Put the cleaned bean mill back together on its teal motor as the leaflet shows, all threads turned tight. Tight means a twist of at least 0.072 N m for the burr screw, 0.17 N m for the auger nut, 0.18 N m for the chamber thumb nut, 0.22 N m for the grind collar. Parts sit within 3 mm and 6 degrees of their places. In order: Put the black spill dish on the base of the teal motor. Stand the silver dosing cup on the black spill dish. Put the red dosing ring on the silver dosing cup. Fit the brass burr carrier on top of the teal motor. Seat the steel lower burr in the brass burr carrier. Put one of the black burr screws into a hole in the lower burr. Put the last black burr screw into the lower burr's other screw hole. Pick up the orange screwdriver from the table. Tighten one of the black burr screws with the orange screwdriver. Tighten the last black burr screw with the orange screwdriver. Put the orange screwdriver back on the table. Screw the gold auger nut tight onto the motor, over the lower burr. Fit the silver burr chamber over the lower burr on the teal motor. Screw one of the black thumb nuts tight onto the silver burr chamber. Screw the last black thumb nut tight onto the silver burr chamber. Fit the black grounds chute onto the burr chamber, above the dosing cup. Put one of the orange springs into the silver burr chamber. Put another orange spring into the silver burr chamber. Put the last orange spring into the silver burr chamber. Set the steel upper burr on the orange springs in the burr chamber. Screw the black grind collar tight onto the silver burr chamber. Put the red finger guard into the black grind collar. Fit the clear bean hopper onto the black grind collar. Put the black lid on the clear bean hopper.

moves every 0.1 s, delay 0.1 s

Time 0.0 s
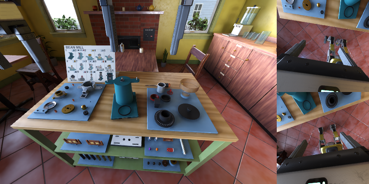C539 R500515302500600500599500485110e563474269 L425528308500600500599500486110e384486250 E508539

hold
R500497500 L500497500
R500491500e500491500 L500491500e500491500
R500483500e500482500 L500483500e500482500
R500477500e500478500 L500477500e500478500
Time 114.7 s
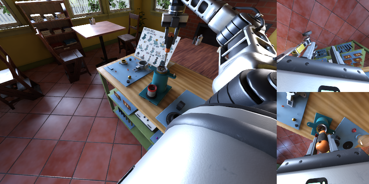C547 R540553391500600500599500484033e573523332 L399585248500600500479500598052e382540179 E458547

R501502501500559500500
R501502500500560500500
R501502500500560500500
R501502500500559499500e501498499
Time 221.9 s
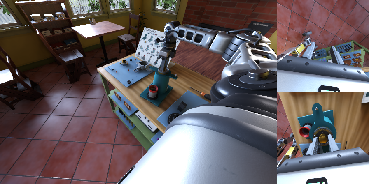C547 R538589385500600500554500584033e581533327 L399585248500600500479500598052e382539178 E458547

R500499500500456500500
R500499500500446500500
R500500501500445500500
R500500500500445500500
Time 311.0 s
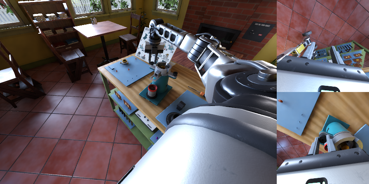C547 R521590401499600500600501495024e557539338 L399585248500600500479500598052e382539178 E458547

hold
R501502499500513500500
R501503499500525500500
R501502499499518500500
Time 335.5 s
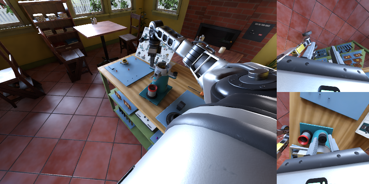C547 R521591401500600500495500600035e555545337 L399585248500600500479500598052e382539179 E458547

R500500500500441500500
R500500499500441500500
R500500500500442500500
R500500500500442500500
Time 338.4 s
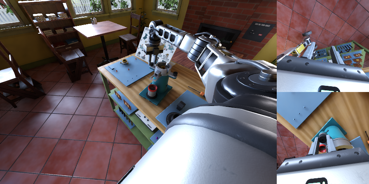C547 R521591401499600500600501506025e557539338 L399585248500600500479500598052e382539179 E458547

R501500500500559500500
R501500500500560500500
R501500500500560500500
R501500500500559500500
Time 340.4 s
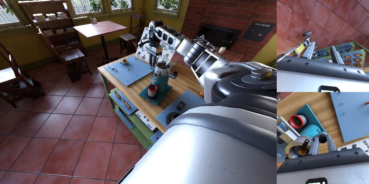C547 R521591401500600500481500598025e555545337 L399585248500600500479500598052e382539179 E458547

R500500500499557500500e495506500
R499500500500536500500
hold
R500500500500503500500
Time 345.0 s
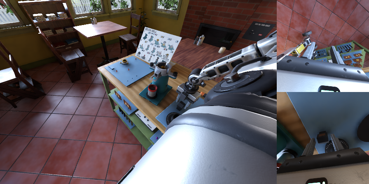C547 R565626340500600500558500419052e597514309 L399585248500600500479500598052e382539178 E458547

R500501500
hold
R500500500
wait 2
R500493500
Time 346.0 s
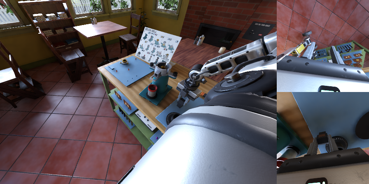C547 R561613342500600500560500420033e599509305 L399585248500600500479500598052e382539179 E458547

R474455518500495500500e502501496
R471454519499495500500
R470453519499494500500
R471453520500494500500
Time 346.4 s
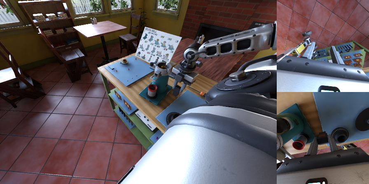C547 R548592351500600500567500426033e599510305 L399585248500600500479500598052e382539179 E458547

R471453520500494500500
R470453520500494500500
R468458522500494500500
R463479525500494500500
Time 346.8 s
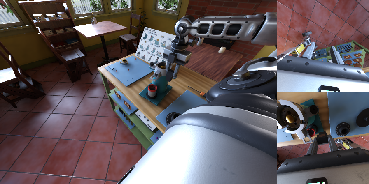C547 R535573360500600500573501432033e594520314 L399585248500600500479500598052e382539179 E458547

R460502527500495500500
R467517522500496500500
R478521515500497500500
R489515507501498500500
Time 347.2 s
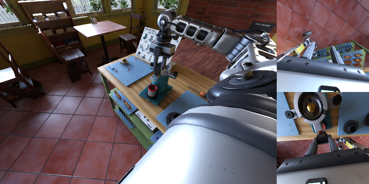C547 R523578367500600499577500436033e582535326 L399585248500600500479500598052e382539178 E458547

hold
R499501500
hold
R500501500
R500505500
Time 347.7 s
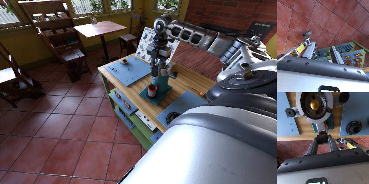C547 R522580368500600500577500437033e581536327 L399585248500600500479500598052e382539179 E458547

R499509500
R499511500
R500510500
hold
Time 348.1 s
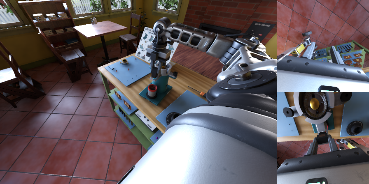C547 R522584368500600500577500437033e581537327 L399585248500600500479500598052e382539178 E458547

R500501500
hold
hold
R500506500
R500512500
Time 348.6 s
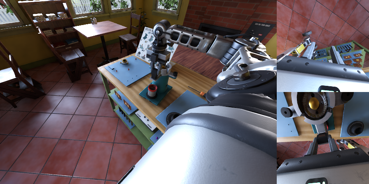C547 R522585368500600500577500437033e581537327 L399585248500600500479500598052e382539179 E458547

R500515500
R500513500
R500508500
R500503500500500500511
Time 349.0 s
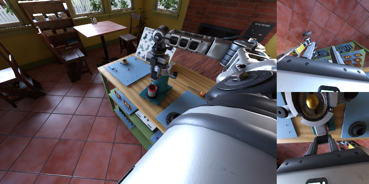C547 R522591368500600500577500437033e581538326 L399585248500600500479500598052e382539179 E458547

hold
R500500500
hold
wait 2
R500485500
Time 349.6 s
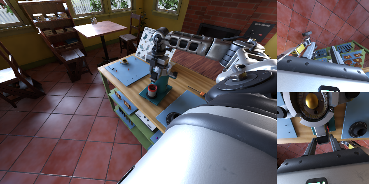C547 R522591368500600500577500437044e581538326 L399585248500600500479500598052e382539179 E458547

R503470500500501500500
R517469504500504500500
R534478508500507500500
R550487513500509500500
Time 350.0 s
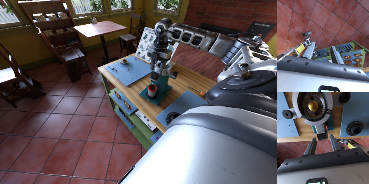C547 R530580370500600500574500432044e585532324 L399585248500600500479500598052e382539179 E458547

R560494516499511500479
R564498517499513500500
R564503516500513500500e515478482
R559518515500513500500
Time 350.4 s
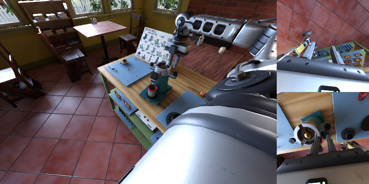C547 R553578376500600499562500422023e594520315 L399585248500600500479500598052e382539179 E458547

R554532514501513500500
R551541513500513499500
R547543512500512499500
R539538510500510499500
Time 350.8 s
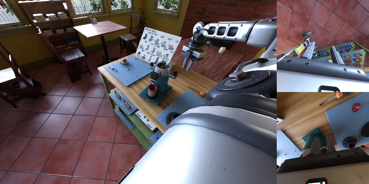C547 R579595383500600499544500410023e594521315 L399585248500600500479500598052e382539178 E458547

R529529507501508499500
R516516504501505500500
hold
R500501500
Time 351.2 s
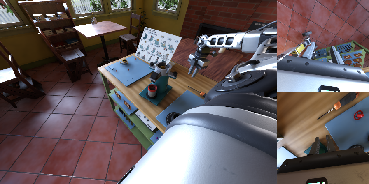C547 R588603385500600500536500407023e593524317 L399585248500600500479500598052e382539178 E458547

hold
hold
hold
B502500500
B507500500
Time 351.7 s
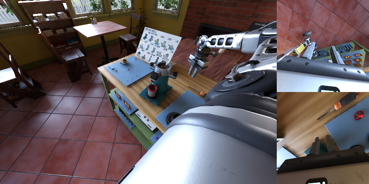C547 R588603385500600500536500407023e592524317 L399585248500600500479500598052e382539179 E458547

B515500500
B522500500
B529500499
B536500499
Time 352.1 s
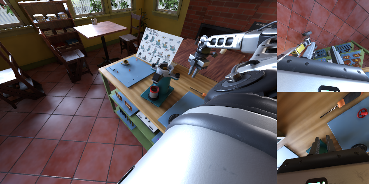C547 R588603385500600500536500407023e591524318 L399585248500600500479500598052e381539180 E458547

B543500499
B549500500
B554500499
B558500499
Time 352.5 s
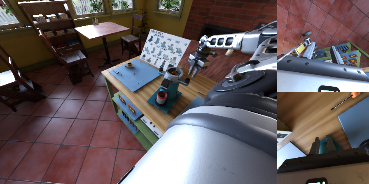C547 R588603385500600500536500407023e590524319 L399585248500600500479500598052e380539181 E458547

B562500499
B565500499
B568500499
B570500499
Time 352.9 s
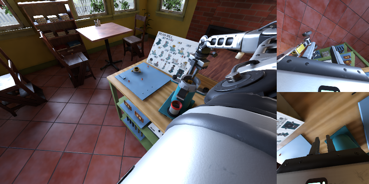C547 R588603385500600500536500407023e593524317 L399585248500600500479500598052e382539179 E458547

B571500499
B571500499
B570500499
B568500499
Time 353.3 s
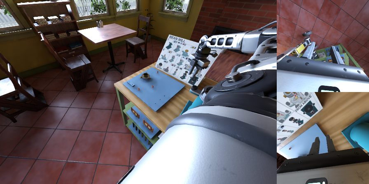C547 R588603385500600500536500407023e590524320 L399585248500600500479500598052e380539181 E458547

B566500499
B564500499
B560500499
B555500499
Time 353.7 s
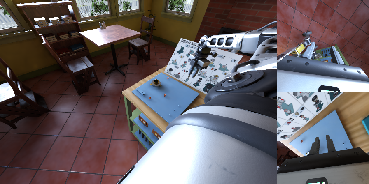C547 R588603384500600500536500407023e593524317 L399585248500600500479500598052e382539178 E458547

B550500499
B544500500
B538500500
B532500499
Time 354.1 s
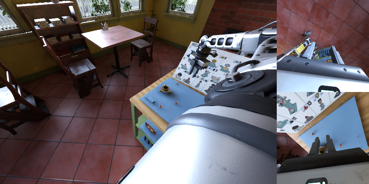C547 R588603384500600500536500407023e593524316 L399585248500600500479500598052e382539178 E458547

B525500499
B517500500
B509500500
hold
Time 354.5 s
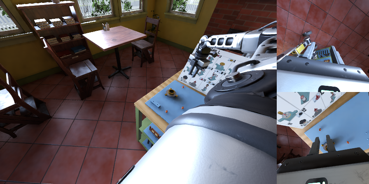C547 R588603384500600500536500407023e593524316 L399585248500600500479500598052e382539178 E458547

hold
hold
hold
hold
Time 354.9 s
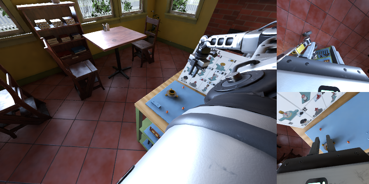C547 R588603385500600500536500407023e593524317 L399585248500600500479500598052e382539179 E458547

R497519503
R495538506
R494545507
R495539507
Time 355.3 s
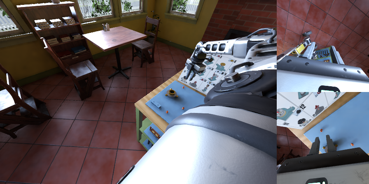C547 R586618387500600500536500407023e589531321 L399585248500600500479500598052e382539178 E458547

R497523504
R499507501
hold
hold
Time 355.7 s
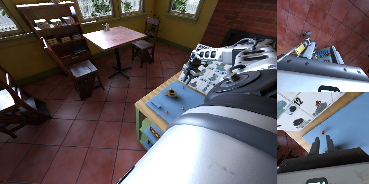C547 R585622388500600500536500407023e586536322 L399585248500600500479500598052e382539178 E458547

hold
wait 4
R501512499
R501523499
R500526500
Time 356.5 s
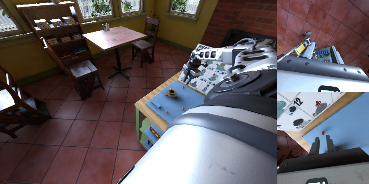C547 R585627387500600500536500407023e585539323 L399585248500600500479500598052e382539179 E458547

R500520501
R500511500
R500503500500500500477
R500500500
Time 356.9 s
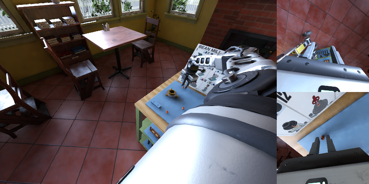C547 R585632387500600500536500407021e582543324 L399585248500600500479500598052e382539179 E458547

hold
hold
hold
hold
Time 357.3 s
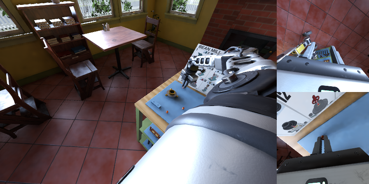C547 R585632387500600500536500407009e582543324 L399585248500600500479500598052e382539179 E458547

R500493500
R499485501500501500500
R492474503500506500500
R482465505500512500500
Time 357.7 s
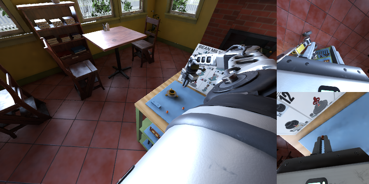C547 R585628388500600500535500406009e585539323 L399585248500600500479500598052e382539179 E458547

R471460508500519500500
R463459511500524500500
R459459512499527500500
R458459512499528500500
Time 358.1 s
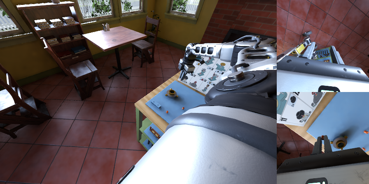C547 R569608392500600500499500400009e584535324 L399585248500600500479500598052e382539179 E458547

R459459513500528500500
R459459513500528500500
R459459512500528500500
R461460511500527500500
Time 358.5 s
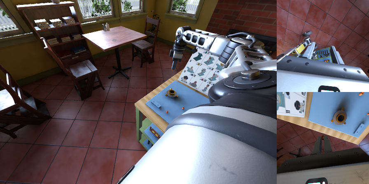C547 R553592397500600500463500407009e576536330 L399585248500600500479500598052e382539179 E458547

R467466510500522500500
R474475508500517500500
R486487504500510500500
R496496501
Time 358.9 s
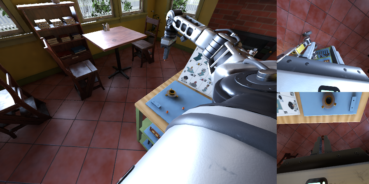C547 R540578401500600500436500423009e567535335 L399585248500600500479500598052e382539179 E458547

hold
hold
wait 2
B498500500
B493500500
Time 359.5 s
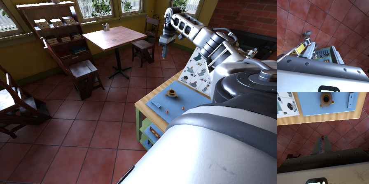C547 R540578401500600500436500423009e567535335 L399585248500600500479500598052e382539178 E458547

B486500500
B478500501
B471500501
B465500501
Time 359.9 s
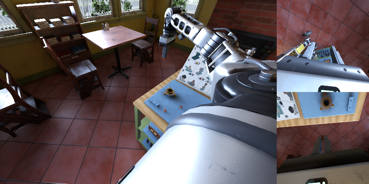C547 R540578401500600500436500423009e567535335 L399585248500600500479500598052e382539178 E458547

B459500501
B453500501
B447500501
B442500501
